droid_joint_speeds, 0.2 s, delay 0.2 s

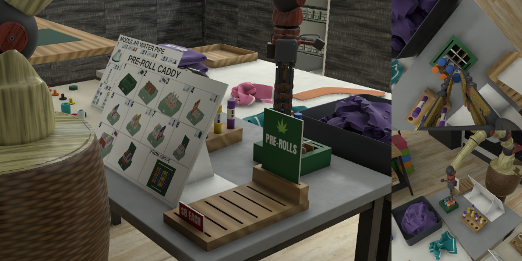R joints -10 38 20 73 0 49 -137, 711 125 158, -1 -1 -100, -53 -85 1, 20. Torso joints 330. Base. Camera -61 -1024 598, 39 85 -35, 91 -42 0

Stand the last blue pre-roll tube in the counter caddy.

[0.00, 0.05, 0.02, -0.02, 0.00, -0.05, 0.00, 0.89, 0.000, 0.000, 0.000, 0.00]
